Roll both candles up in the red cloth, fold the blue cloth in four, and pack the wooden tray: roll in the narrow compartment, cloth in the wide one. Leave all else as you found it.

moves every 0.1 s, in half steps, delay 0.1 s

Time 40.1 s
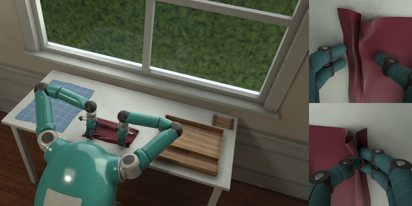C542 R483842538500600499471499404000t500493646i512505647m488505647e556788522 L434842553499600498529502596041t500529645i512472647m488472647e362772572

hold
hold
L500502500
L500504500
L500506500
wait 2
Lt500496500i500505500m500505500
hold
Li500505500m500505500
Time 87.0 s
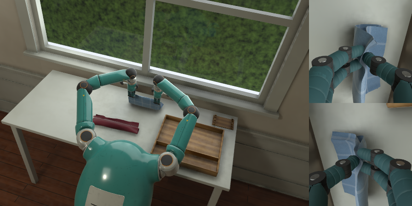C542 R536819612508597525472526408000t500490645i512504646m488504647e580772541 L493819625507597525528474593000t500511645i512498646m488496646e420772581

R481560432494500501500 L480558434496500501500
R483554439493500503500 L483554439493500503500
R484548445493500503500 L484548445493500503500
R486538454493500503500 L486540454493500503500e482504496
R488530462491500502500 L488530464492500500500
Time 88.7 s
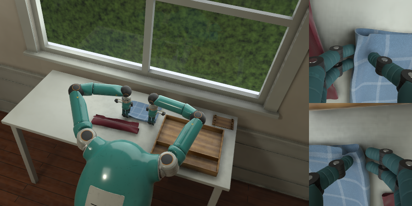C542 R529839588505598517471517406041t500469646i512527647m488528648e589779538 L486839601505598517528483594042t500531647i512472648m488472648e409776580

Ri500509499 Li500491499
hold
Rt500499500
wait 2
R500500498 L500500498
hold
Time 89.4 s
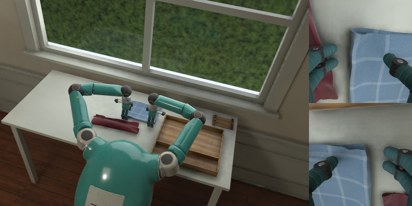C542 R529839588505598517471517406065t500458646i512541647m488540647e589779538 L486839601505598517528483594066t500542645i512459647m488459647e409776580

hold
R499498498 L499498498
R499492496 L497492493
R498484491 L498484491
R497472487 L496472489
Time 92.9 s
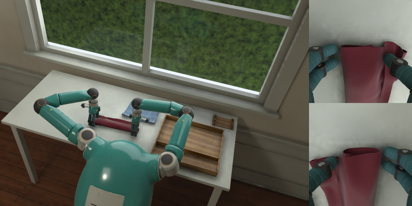C542 R502842567500600500477500403065t500458646i512541647m488540647e573779546 L433842584500600500523500597066t500542645i512459647m488459647e368780546

hold
Rt500505500i500495500m500495500 Lt500495501i500505500m500505500
Lt500495500
Rt500505500i500495500m500495500 Lt500495500i500505500m500505500
Rt500505500i500495500m500495500 Lt500495500i500505500m500505500
Rt500505500i500495500m500495500 Lt500495500i500505500m500505500
Rt500505500i500495500m500495500 Lt500495500i500505500m500505500
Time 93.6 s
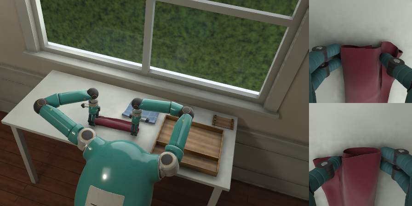C542 R502842567500600500477500403053t500464646i512534647m488534647e573779546 L433842584500600500523500597053t500536645i512466647m488466647e368780546

Rt500505500i500495500m500495500 Lt500495500i500505500m500505500
Rt500505500i500495500m500495500 Lt500495500i500505500m500505500
R500502500t500505500i500495500m500495500 Lt500495500i500506500m500505500
Rt500505500i500495500m500495500 Lt500495500i500506500m500505500
Rt500505500i500495500m500495500 L500504500t500495500i500506500m500505500
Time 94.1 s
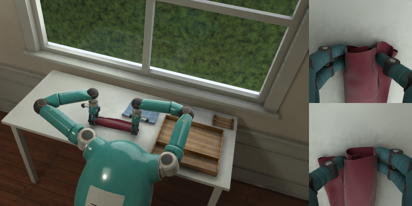C542 R502842568500600500477500403041t500470646i512528647m488528647e573779546 L433842584500600500523500597041t500530645i512473647m488472647e368780546

Rt500505500i500495500m500495500 Lt500495500i500506500m500505500
R500502500500500502500t500505500i500495500m500495500 L498502500t500495500i500506500m500505500
Rt500505500i500495500m500495500 Lt500495500i500506500m500505500
R500502500500500500500t500505500i500495500m500495500 Lt500495500i500506500m500505500
Rt500505500i500495500m500495500 Lt500495500i500506500m500506500
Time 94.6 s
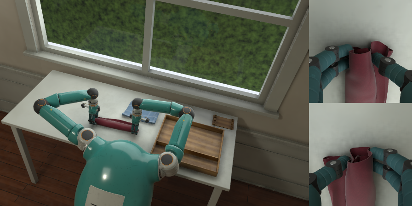C542 R502842568500600500477500403025t500478646i512520647m488520647e573779546 L433842584500600500523500597025t500523645i512482647m488480647e367780546

Rt500505500i500495500m500495500 Lt500495500i500506500m500506500
Rt500505500i500495500m500495500 Lt500495500i500506500m500506500
Rt500505500i500495500m500495500 Lt500495500i500506500m500506500
Rt500505500i500495500m500494500 Lt500495500i500506499m500506499
Rt500505500i500495500m500494500 Lt500495500i500506499m500506499
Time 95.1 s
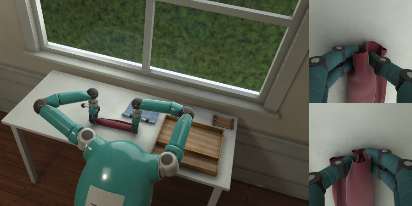C542 R502842568500600501477500403012t500484645i512513647m488514647e573779546 L433842584500600500523500597011t500516645i512490647m488487647e367780546

Rt500505500i500495500m500494500 Lt500495500i500506500m500506500
Rt500505500i500495500m500494500 Lt500495500i500505500m500505500
Rt500505500i500494500m500494500 Lt500495500i500505500m500506500
Rt500505500i500494500m500493499 Lt500495500i500504500m500506500
Rt500506500i500494500m500492499 L500502500t500499500m500507499
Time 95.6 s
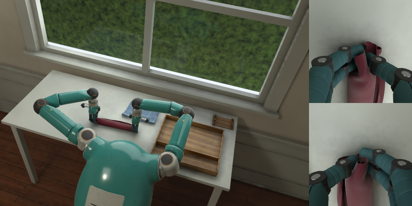C542 R502842568500600501477500403000t500490646i512506647m488508648e573779546 L433842584500600500523500597000t500511646i512497647m488493648e367780546

R500502500t500504499i500497499m500496498 Lt500496499i500503499m500504498
Rt500508496i500494497m500492496 Lt500492497i500506497m500507497
Rt500513494i500491495m500489495 Lt500488495i500509496m500509496
R502502500t500513494i500490495m500488495 Lt500488495i500509496m500510496
Ri500491496
hold
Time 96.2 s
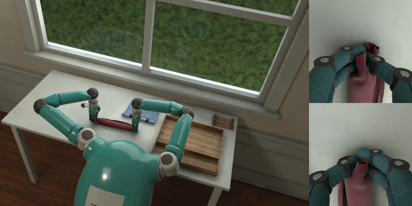C542 R502842568500600500477500403000t500491646i512503647m488506648e573779546 L433842584500600500523500597000t500510646i512499647m488495648e368780546

hold
hold
hold
hold
hold
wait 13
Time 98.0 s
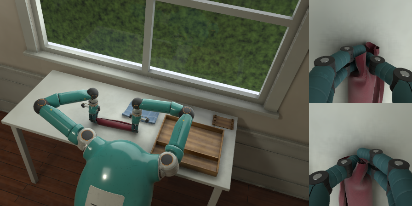C542 R502842568500600500477500403000t500491646i512503647m488506648e573779546 L433842584500600500523500597000t500510646i512499647m488495648e368780546

hold
hold
hold
hold
hold
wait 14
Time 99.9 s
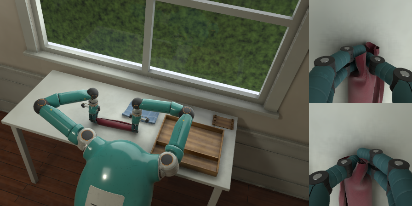C542 R502842568500600500477500403000t500491646i512503647m488506648e573779546 L433842584500600500523500597000t500510646i512499647m488495648e368780546

hold
hold
hold
hold
hold
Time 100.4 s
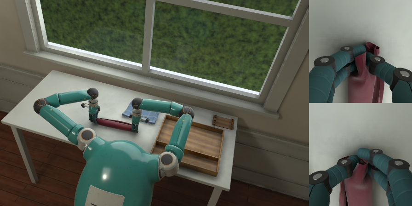C542 R502842568500600500477500403000t500491646i512503647m488506648e573779546 L433842584500600500523500597000t500510646i512499647m488495648e368780546

R500496500 L500498500
R500490500 L500490500
R498476500 L502476500
R498460501 L504460501m500510495
R498438501 L502438499
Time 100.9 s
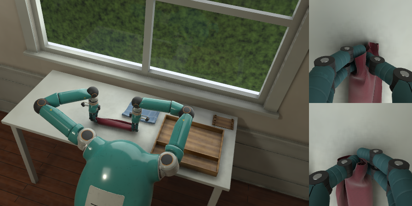C542 R502838567500600500477500403000t500491646i512503647m488505648e573778546 L433838584500600500523500597000t500510646i512499647m488495648e368780546

R498422500498500500500 L504422499
R508418494e500458484 L512418494
R522424487e514456476 L524424487
R543442475 L545442475
R562462463500502500500 L565464466
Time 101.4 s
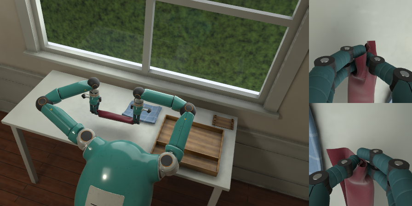C542 R504818566500600500477500403000t500491646i512503647m488505648e574768542 L437818582500600500523500597000t500510646i512499647m488495647e370778549

R578484454 L582484457498502500500
R588494446e586500448 L591494453e556472550
R591500445500502500500e586502438 L594498450500502500500e566468552
R591498445e583506433 L594498450e574468552
R593498445e581510426 L594498450500502498500e581470549
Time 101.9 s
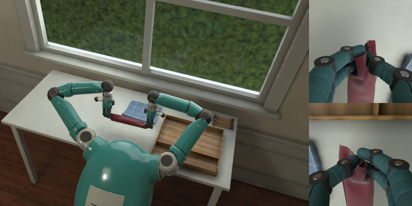C542 R526815552499600500476500403000t500491646i512503647m488505648e594767529 L459815569499600500524500597000t500510646i512499647m488495647e384771562

R593498445499502498500e577510417 L594498450499502498500e588468545
R593500445e570514409 L594498448e596466538
R591500445e566516402 L594500448e601468532
R593498445498502500500e560518393 L594498450500502498500e605470524
R591498445 L594498450e610484523
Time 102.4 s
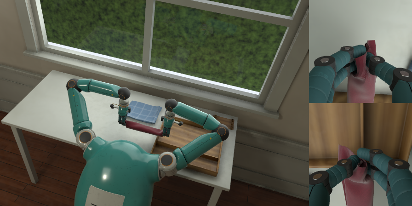C542 R551815537500600500475500403000t500491646i512503647m488505648e614770506 L484815555499600500525500597000t500510646i512499647m488495647e409762573

R591498445 L594498450e615494518
R591498445500502500500 L594500450498502500500
R593498445 L594498450
R593498445500502498500 L592498449500502498500
R593498445 L592498449500502498500e608506486
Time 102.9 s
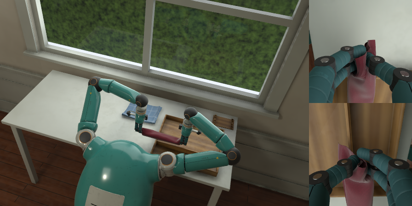C542 R576814522499600500473500404000t500491646i512503647m488505648e624776472 L509815541499600500527501596000t500510646i512499647m488495647e440758576

R593498445 L594498448e609512480
R593500445498502500500 L594498448
R591498445e476522410 L590498449500502498500
R583498449500502498500e476524427 L583500453
R574498455e479522442 L575500460
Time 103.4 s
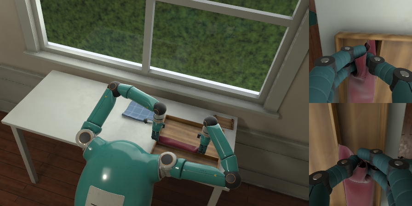C542 R602814506499600500471500404000t500491646i512503647m488505648e618784439 L536814526499600500528500596000t500510646i512500647m488495647e473758566

R555498467 L556498472e554514471
R533498481 L533498483500502500500e538526488
R514500491 L514500493
R505500497 L505500497
R500500500
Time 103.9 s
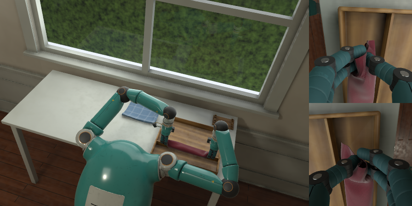C542 R611814501500600500471500404000t500491646i512503647m488505648e616786433 L545814521499600500529500596000t500510646i512500647m488495647e482762561

hold
hold
hold
hold
hold
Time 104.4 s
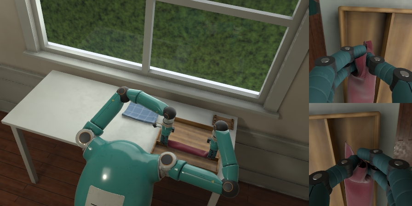C542 R611814501500600500471500404000t500491646i512503647m488505648e616786433 L545814521499600500529500596000t500510646i512500647m488495647e482762561

hold
hold
hold
hold
hold
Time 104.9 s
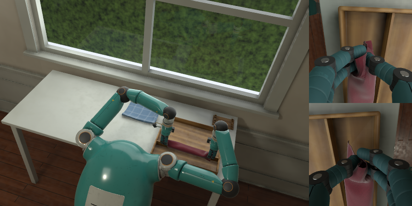C542 R611814501500600500471500404000t500491646i512503647m488505648e616786433 L545814521499600500529500596000t500510646i512500647m488495647e482762561

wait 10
R500510498 L500510500
R500522498 L499522498
R499540496 L497538495499500498500
R499552496 L497552495
R499558498 L499556496
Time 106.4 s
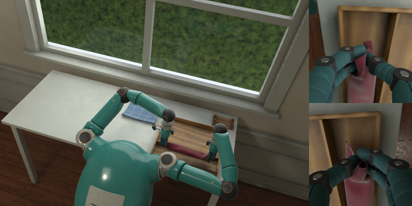C542 R611820500500600500471500404000t500491646i512503647m488505648e614787431 L544821521500600499529501596000t500510646i512500647m488495647e482764562

R500556500 L499554498
R501548502 L499548504
R503540507 L502542509
R505530515 L505532513
R506522520e511502515 L506522518
